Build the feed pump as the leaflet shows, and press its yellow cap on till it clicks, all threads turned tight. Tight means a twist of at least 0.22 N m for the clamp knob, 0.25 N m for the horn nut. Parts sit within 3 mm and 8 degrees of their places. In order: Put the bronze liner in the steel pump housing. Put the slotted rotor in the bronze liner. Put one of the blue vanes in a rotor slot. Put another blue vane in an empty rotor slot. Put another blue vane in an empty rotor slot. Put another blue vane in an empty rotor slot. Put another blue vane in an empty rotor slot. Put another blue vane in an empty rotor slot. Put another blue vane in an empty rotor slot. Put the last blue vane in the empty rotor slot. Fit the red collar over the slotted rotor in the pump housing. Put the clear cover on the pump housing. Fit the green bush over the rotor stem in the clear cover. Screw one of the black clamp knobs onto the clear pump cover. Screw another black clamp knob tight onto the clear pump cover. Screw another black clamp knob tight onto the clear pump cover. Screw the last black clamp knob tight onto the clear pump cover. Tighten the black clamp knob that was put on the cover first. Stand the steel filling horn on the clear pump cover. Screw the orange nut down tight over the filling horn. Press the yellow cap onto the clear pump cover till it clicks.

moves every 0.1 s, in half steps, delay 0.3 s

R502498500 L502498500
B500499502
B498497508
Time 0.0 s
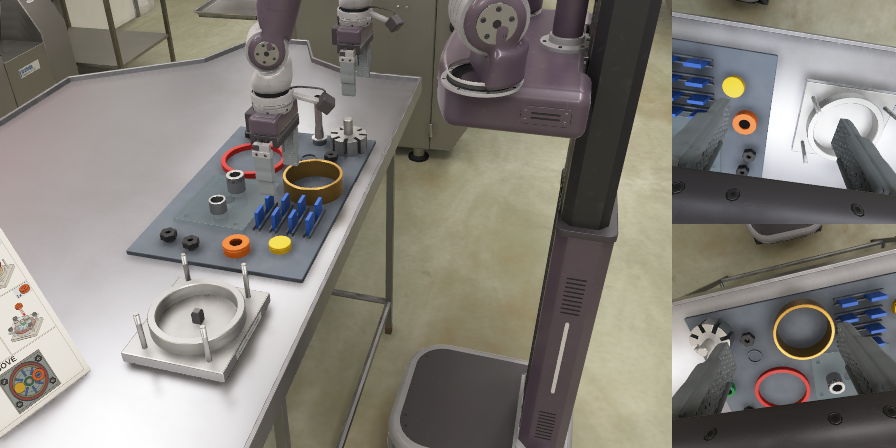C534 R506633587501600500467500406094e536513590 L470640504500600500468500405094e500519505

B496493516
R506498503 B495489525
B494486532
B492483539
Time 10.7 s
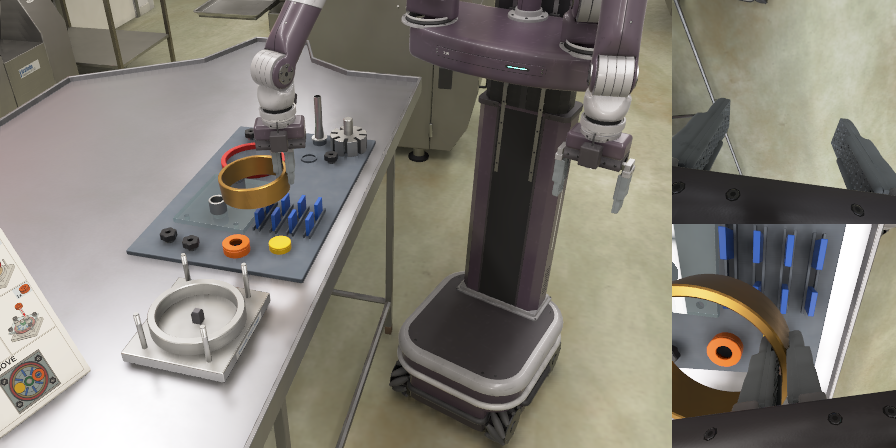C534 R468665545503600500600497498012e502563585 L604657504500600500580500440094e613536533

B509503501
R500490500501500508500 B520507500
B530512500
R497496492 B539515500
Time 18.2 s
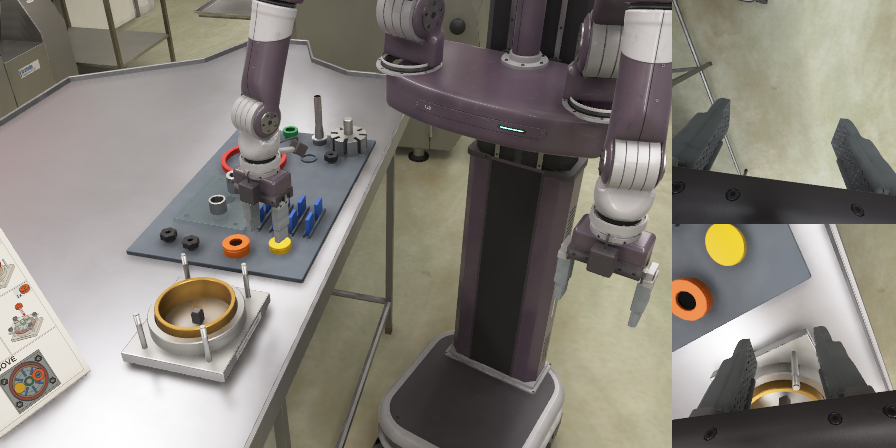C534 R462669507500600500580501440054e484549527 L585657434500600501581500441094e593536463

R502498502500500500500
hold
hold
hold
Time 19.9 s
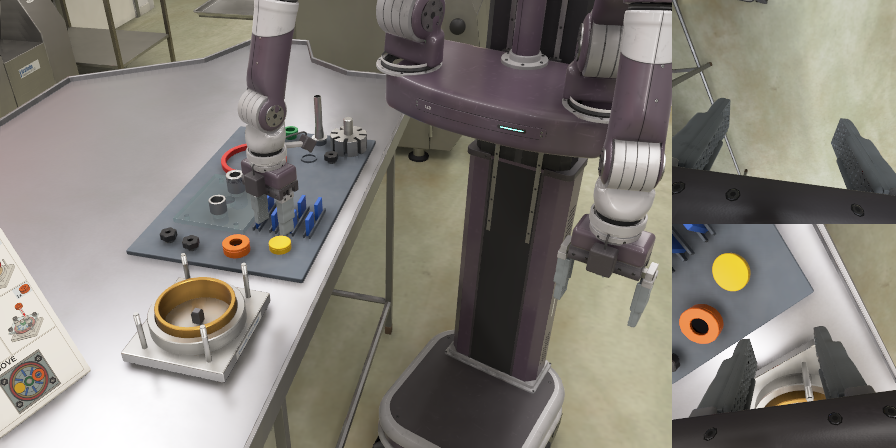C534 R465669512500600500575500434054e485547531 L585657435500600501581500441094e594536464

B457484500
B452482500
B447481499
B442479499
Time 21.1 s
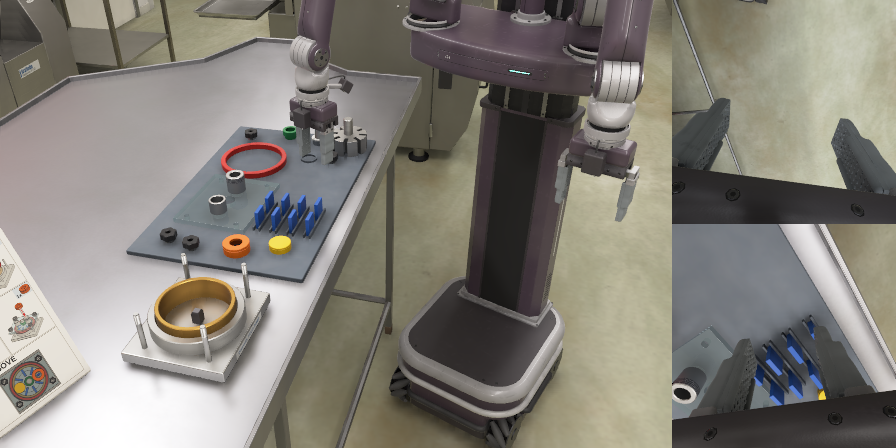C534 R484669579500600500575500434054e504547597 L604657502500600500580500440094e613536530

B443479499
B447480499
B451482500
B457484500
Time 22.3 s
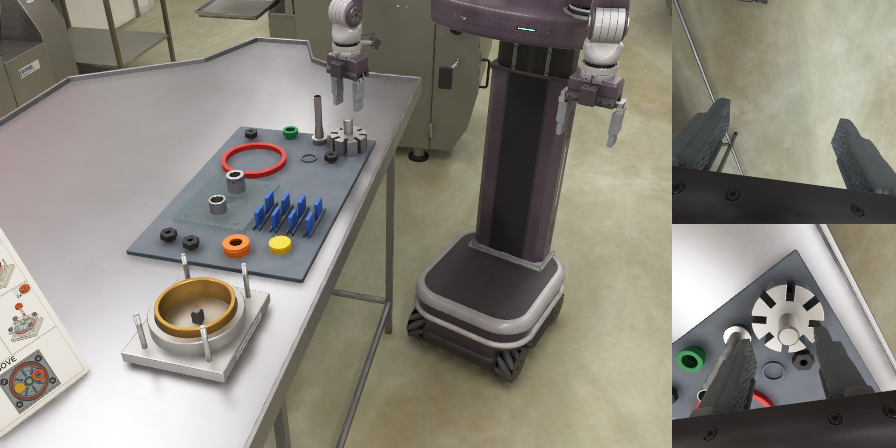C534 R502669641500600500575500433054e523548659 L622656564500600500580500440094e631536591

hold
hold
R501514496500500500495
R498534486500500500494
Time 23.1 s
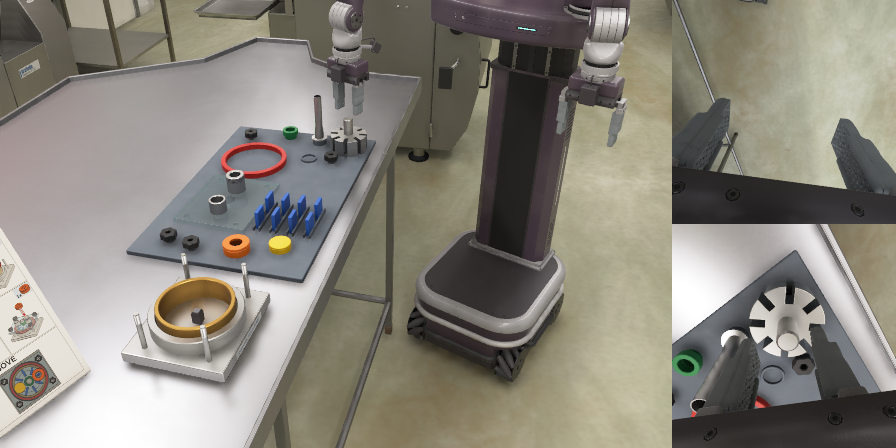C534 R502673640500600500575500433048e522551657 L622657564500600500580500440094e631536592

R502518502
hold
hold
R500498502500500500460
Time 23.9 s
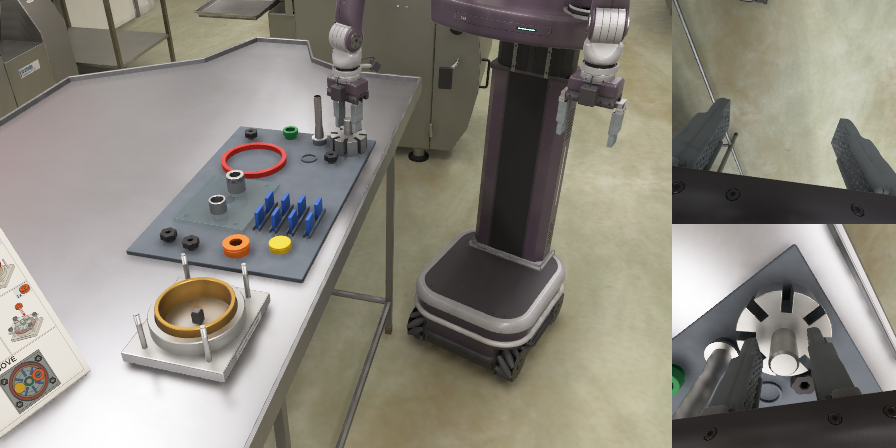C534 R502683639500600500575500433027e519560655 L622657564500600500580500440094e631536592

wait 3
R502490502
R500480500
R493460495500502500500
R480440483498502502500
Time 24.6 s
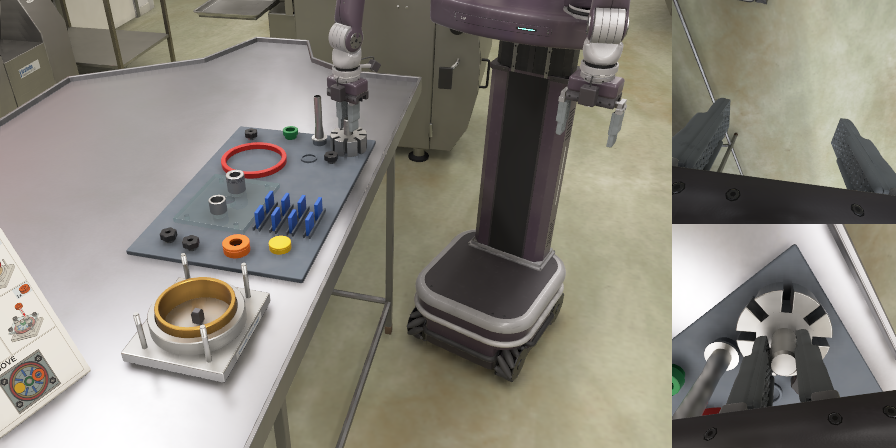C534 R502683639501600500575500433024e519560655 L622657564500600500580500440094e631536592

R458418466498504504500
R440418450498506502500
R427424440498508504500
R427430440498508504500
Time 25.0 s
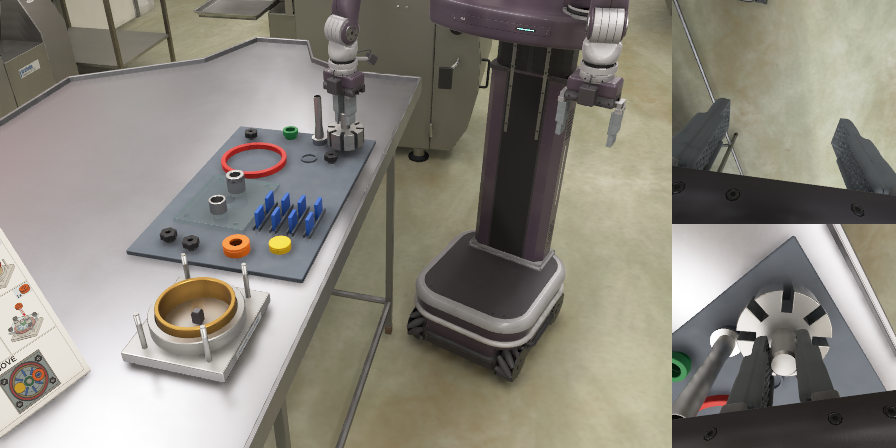C534 R499676637501600501574500432024e520556656 L622657564500600500580500440094e631536592

R429430442498508504500
R436434447498506504500
R451444459498504504500
R467456472498504504500
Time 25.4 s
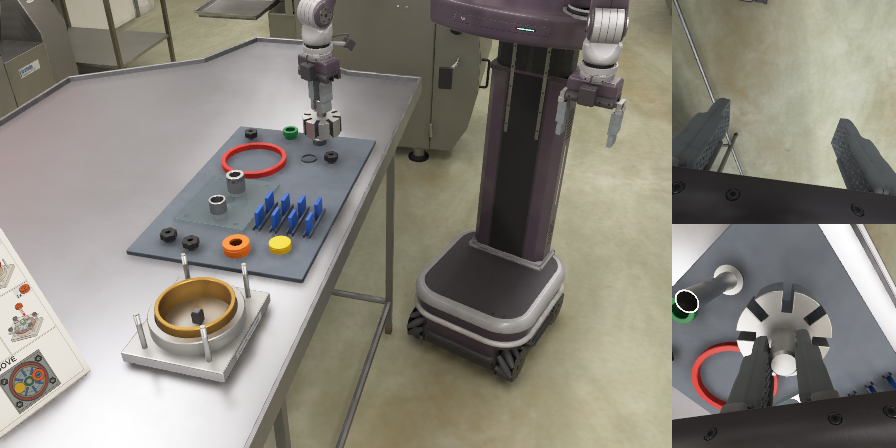C534 R484662624501600501570500428024e519553656 L622657564500600501580500440094e631536592

R485472488498502502500
hold
hold
hold
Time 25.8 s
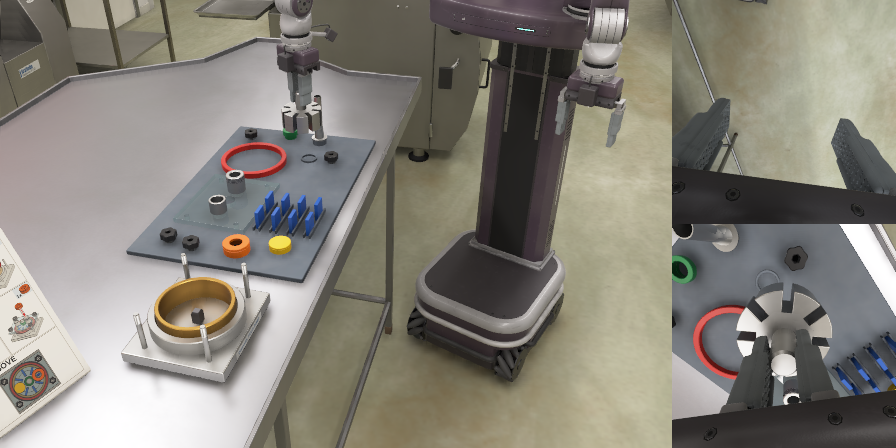C534 R474654616500600501567500426024e517556654 L622657564500600500580500440094e631536592

hold
hold
R504484501
R506484501
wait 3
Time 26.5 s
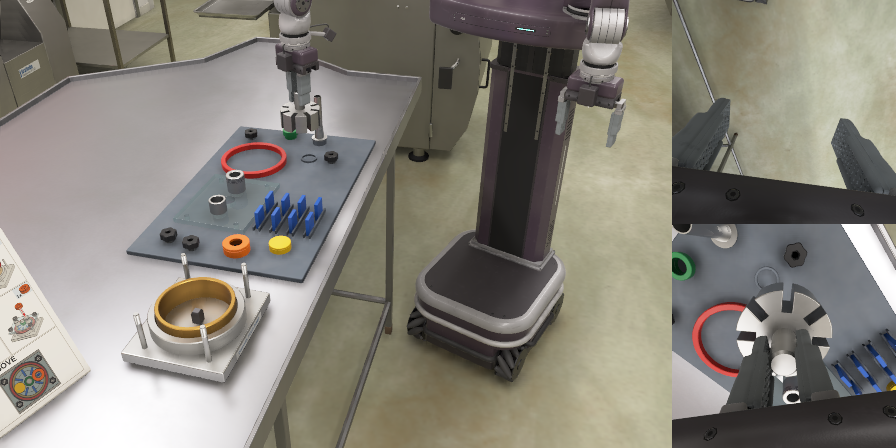C534 R473654616500600500567500426024e517556654 L622657564500600500580500440094e631536592

hold
B503501500
B509503500
B516506500
B522508500
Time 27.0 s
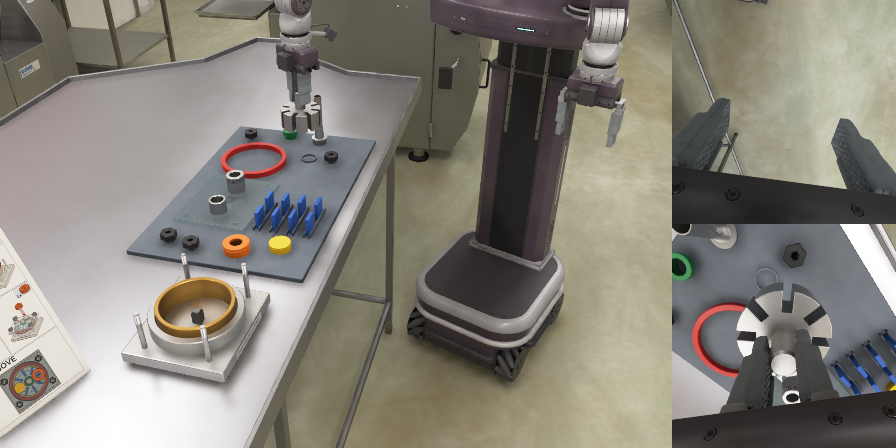C534 R474654616500600500567500426024e517556654 L622657564500600500580500440094e631536592

B528510500
B533512500
B538515500
B543516500
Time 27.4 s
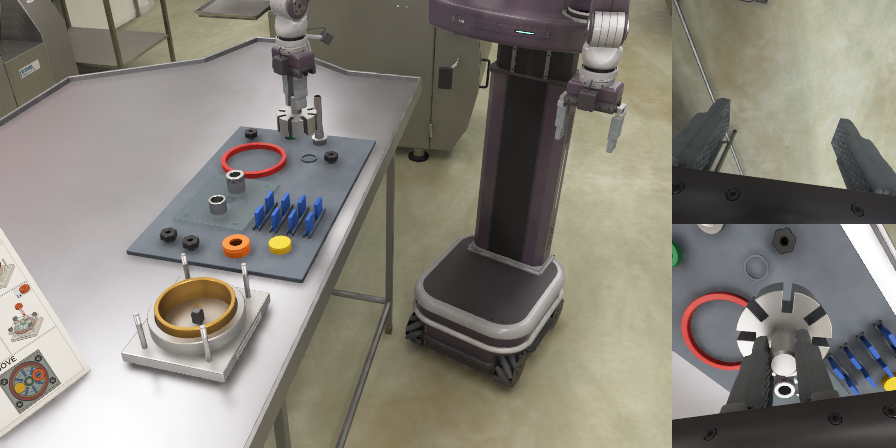C534 R471654608500600500567500426024e515556647 L619657556500600500580500440094e629536586

B548518500
B552519500
B555520500
B558521500
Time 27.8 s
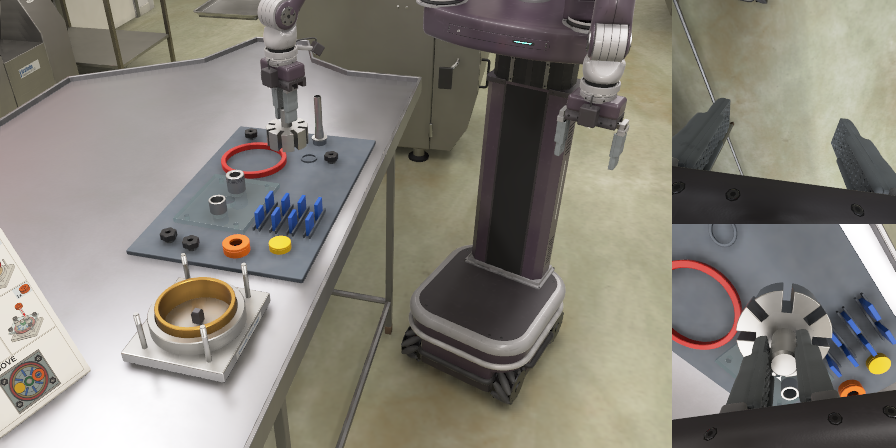C534 R466654591500600500567500426024e510556631 L614656538500600500580500440094e624536569

L504498502 B561523499
B562523499
B563523500
B564524500
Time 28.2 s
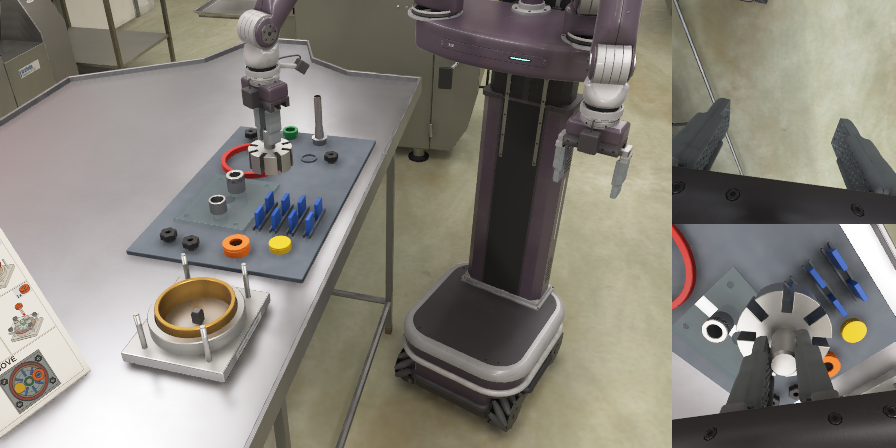C534 R458654565500600500567500426024e502556606 L606657513500600500580500440094e617536545

B564524500
B562523500
B561522500
B559522500
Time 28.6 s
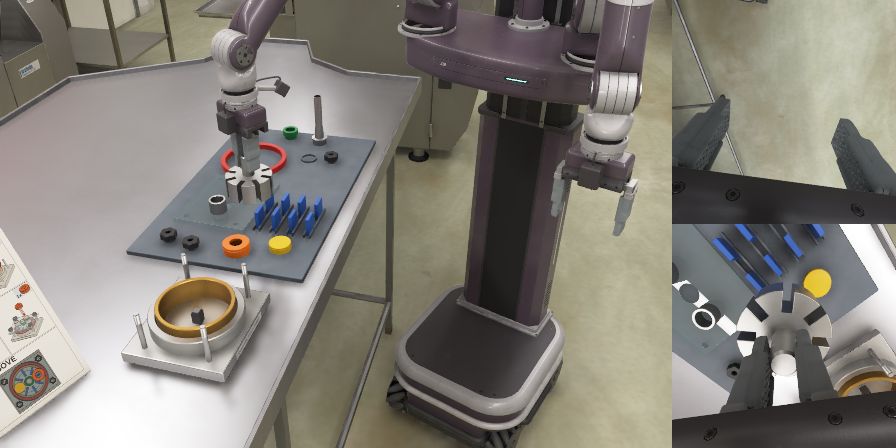C534 R450654537500600500567500426024e494556578 L598657484500600500580500440094e608536516

B557521500
B553519500
B549518500
B544517500
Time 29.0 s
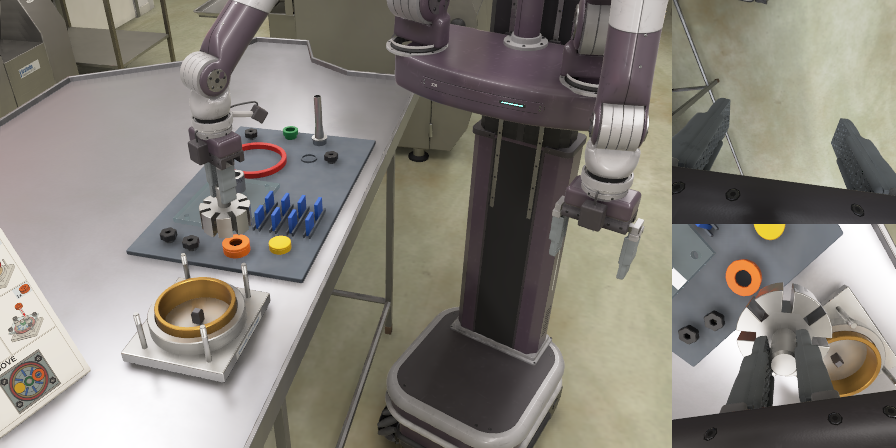C534 R441654510500600500567500426024e485556551 L589657457500600500580500440094e600536489

B540515500
B535512500
B529510499
B523509499
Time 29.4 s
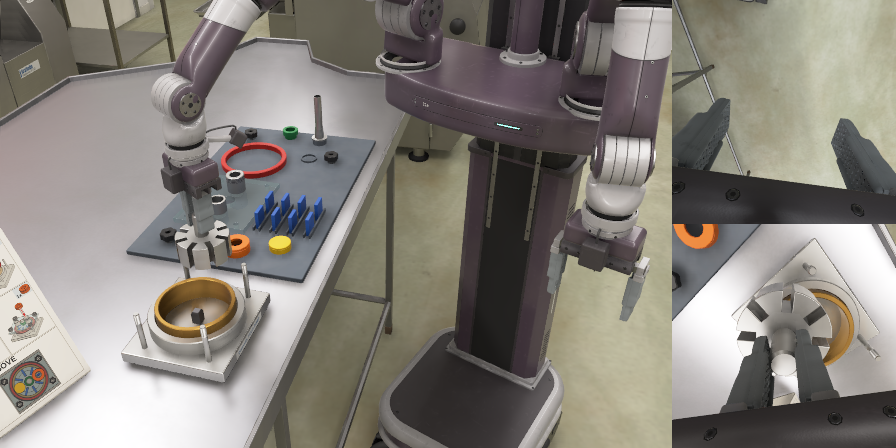C534 R435654488500600500567500426024e479556529 L583657436500600501580500440094e593536467

B517507500
B511504500
hold
hold
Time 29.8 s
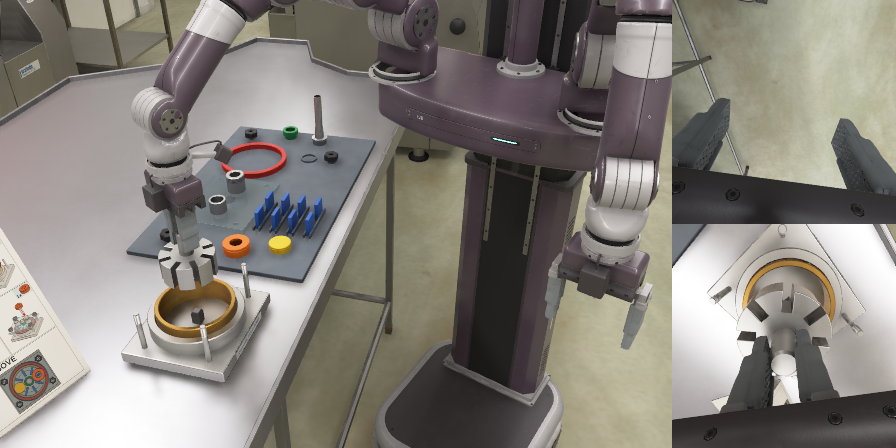C534 R431654476500600500567500426024e475555515 L579657424500600501580500440094e589536453

hold
hold
hold
hold
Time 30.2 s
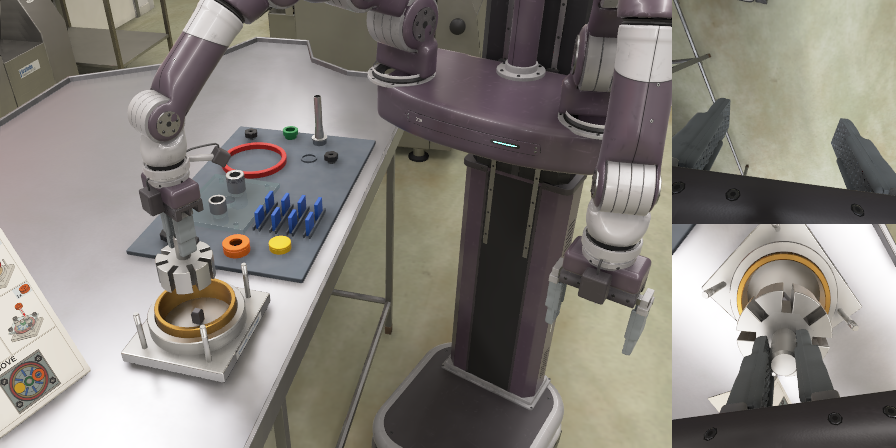C534 R431654475500600500567500426024e474555513 L578657422500600500580500440094e588536451

hold
hold
hold
R507498505 L504498502
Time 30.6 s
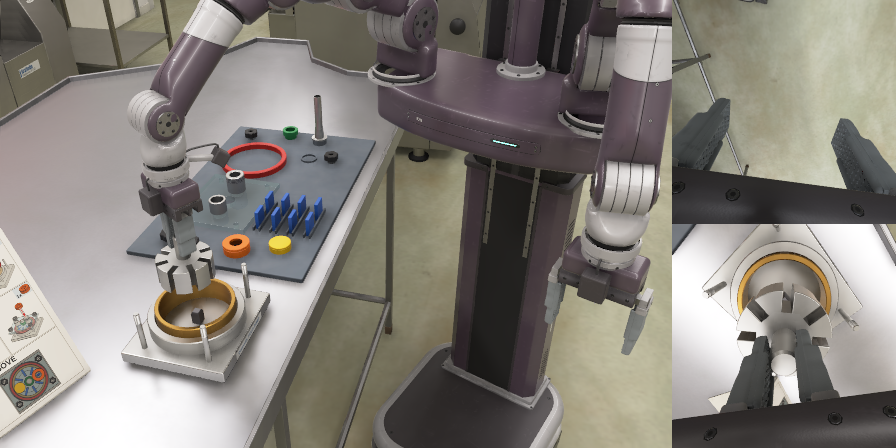C534 R430654475500600500567500426024e474556513 L578657422500600501580500440094e588536450

R509512505500498500500
R510528503
R506534503500498500500
R506530503
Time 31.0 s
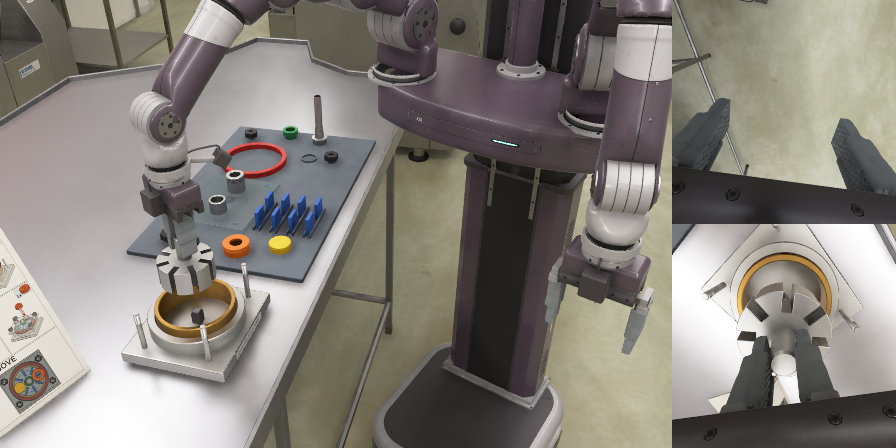C534 R431656475500600500567500426024e474556512 L578657422500600500580500440094e588536450

R506516503
R504500502
hold
hold
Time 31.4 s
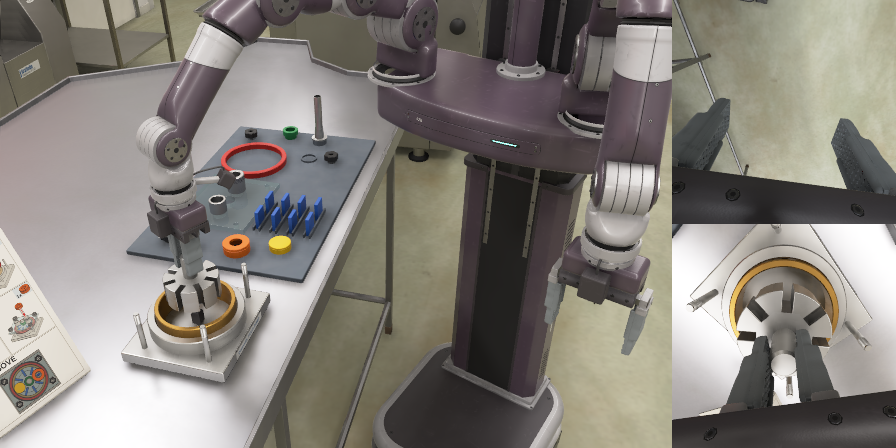C534 R431666475501600500568500427024e472562511 L578657422500600501580500440094e588536450

hold
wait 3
R502486500500498502500
R502490500
R502494500
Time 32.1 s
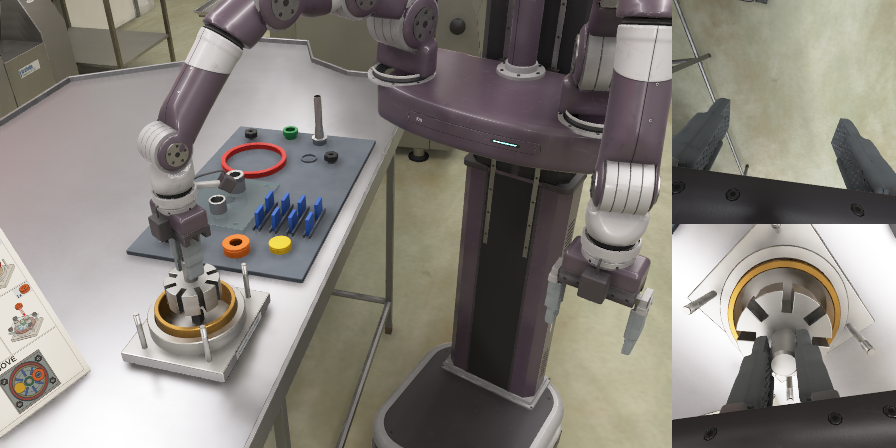C534 R432667476501600500568500427024e472564511 L578657422500600500580500440094e588536450

R504496502
R504496502
R504496502
R502496500
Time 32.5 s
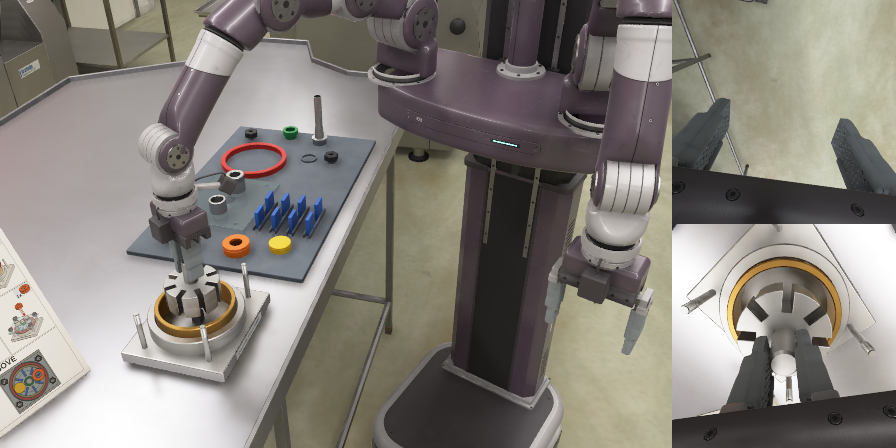C534 R431668475500600500569500427024e471564510 L578657422500600500580500440094e588536450

R502496500
R504496502
R504496502
R504496502
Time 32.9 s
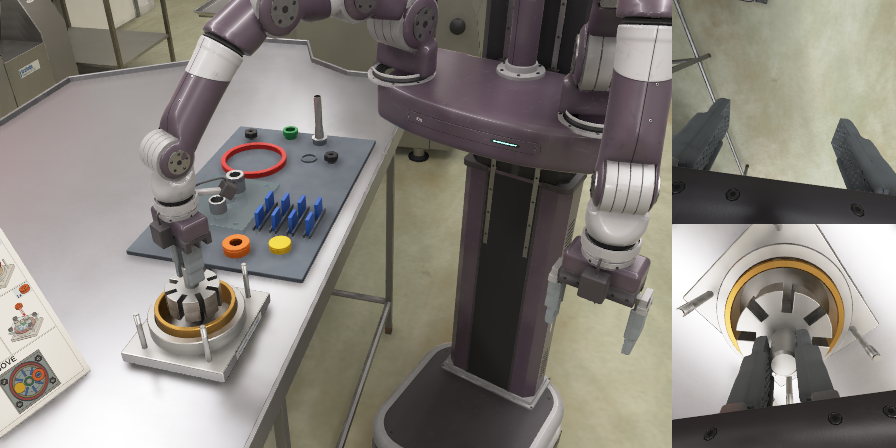C534 R431670475500600500569500427024e471566510 L578657422500600500580500440094e588536450

R504496501
R504496501
R504496502
R504496502
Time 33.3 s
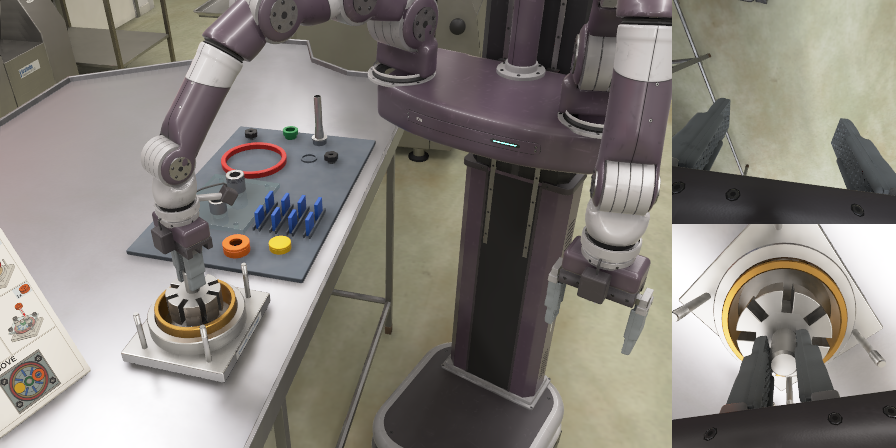C534 R431673475500600500569500427024e471568510 L578657422500600500580500440094e588536450

R502496500
R504496502
R504496502
R504496502
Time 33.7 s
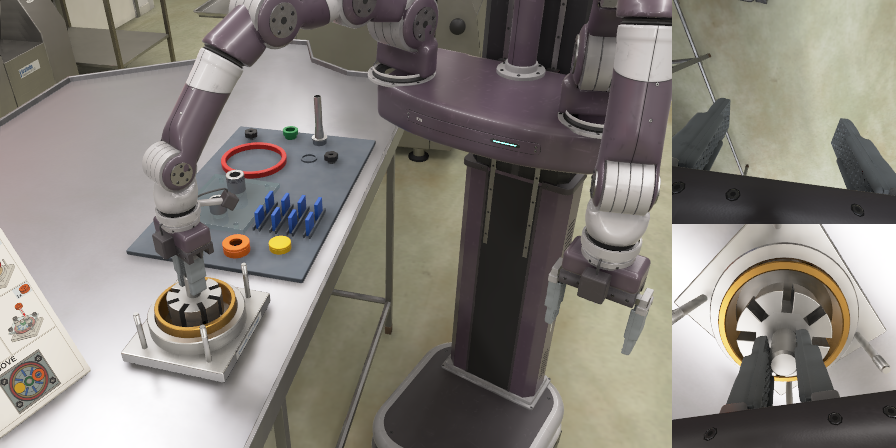C534 R431675475500600500569500427024e470570509 L578657422500600500580500440094e588536450

R504496502
R502496502
R504494502
R504492502
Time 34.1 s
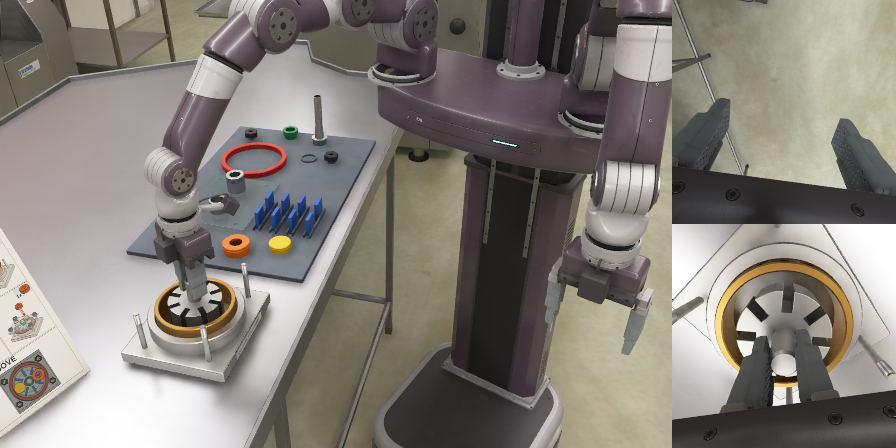C534 R431678475500600500569500427024e470572509 L578657422500600500580500440094e588536450

R504490501
hold
hold
R504486502
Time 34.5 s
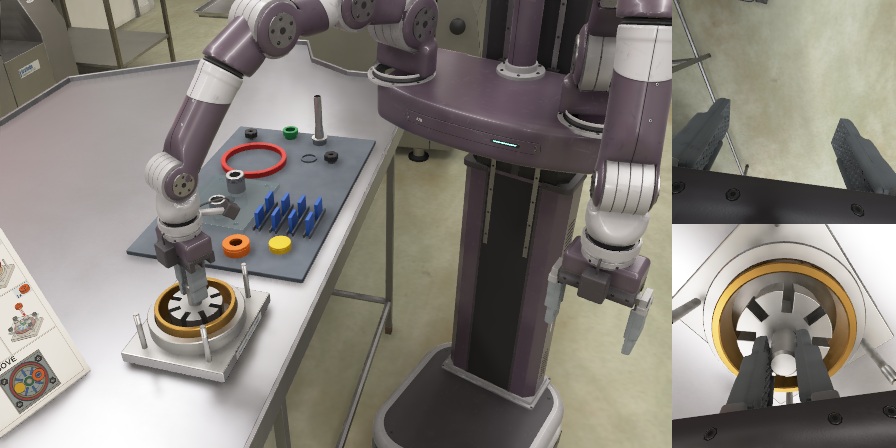C534 R431679475500600500569500427024e470573509 L578657422500600500580500440094e588536450

hold
hold
hold
hold
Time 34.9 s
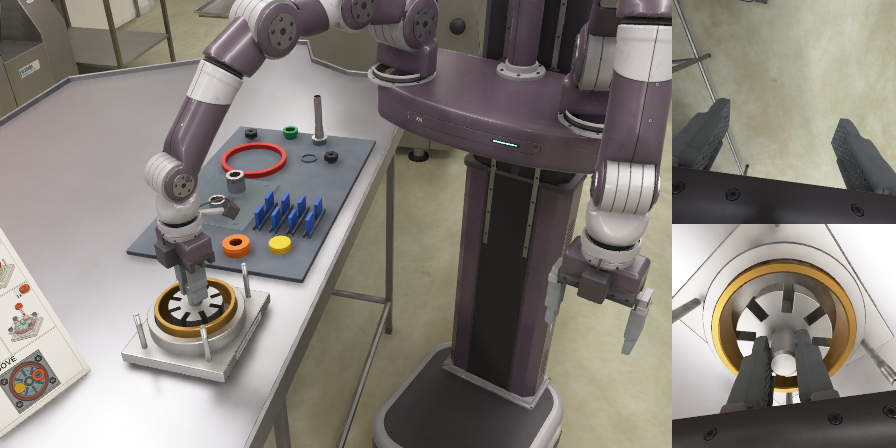C534 R431680475500600500569500427024e470574509 L578657422500600500580500440094e588536450

hold
hold
hold
R504496502500500500516
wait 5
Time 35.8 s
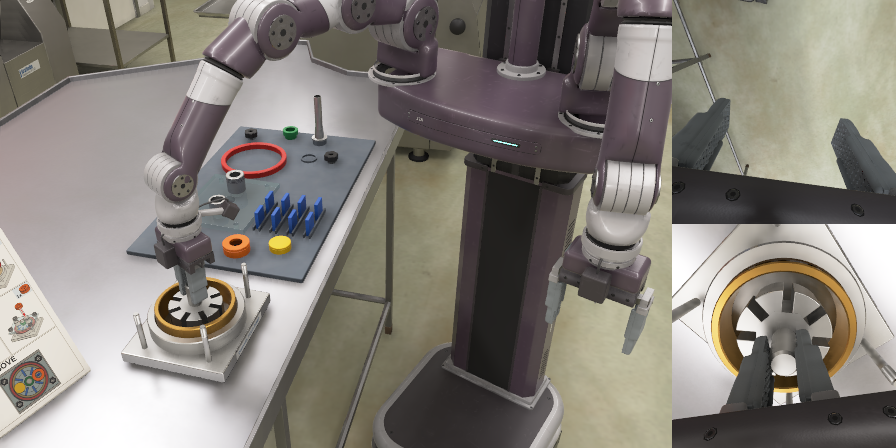C534 R431680475500600500569500427024e470574509 L578657422500600500580500440094e588536450

R502498502
R502486502
R502468502
R504442502
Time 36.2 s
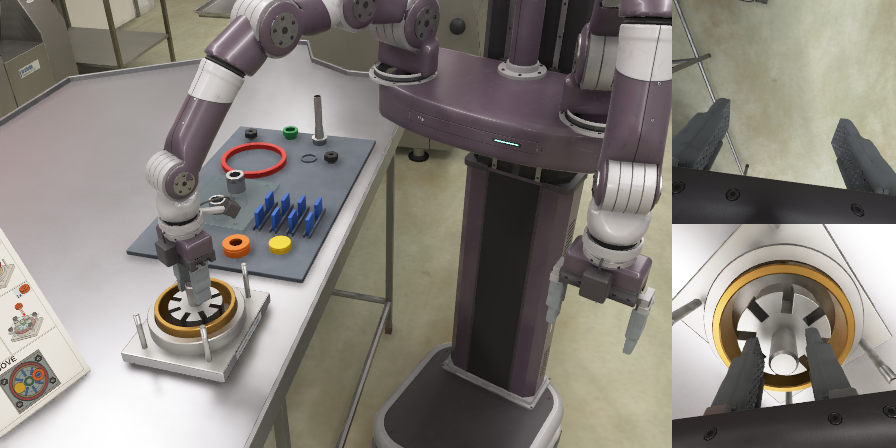C534 R432679475500600500569500427040e470574509 L579657422500600500580500440094e588536450

R509426507500496500490
R535448527500486500500
R561482544500474500500
R576506552500468498500
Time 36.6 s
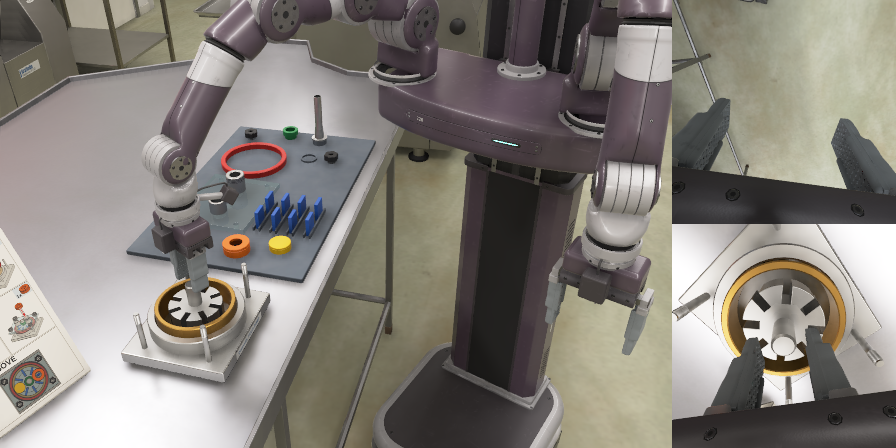C534 R432670475500600500569500428040e471568510 L578657422500600501580500440094e588536450

R577516556502466498500
R577520556502464500500
R576522554500466500500
R572522552500468498500
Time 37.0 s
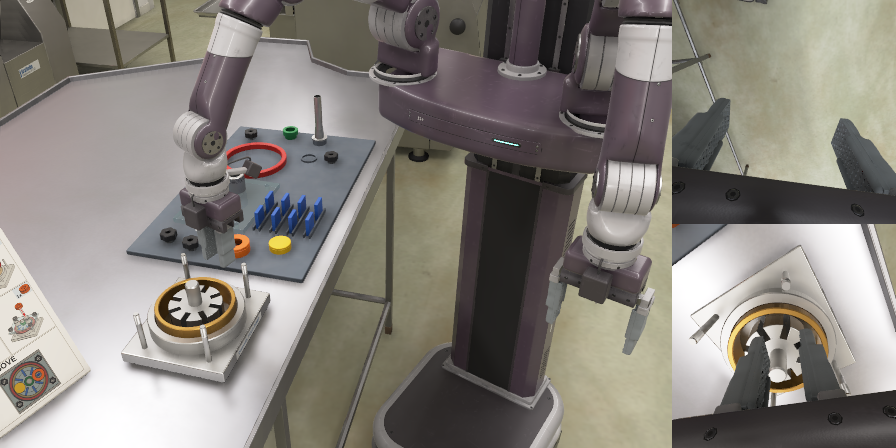C534 R445667485500600500582500442030e476555513 L579657422500600501580500440094e588536450

R561524544500472498500
R539530529500484498500
R515530512500494498500
R502518502
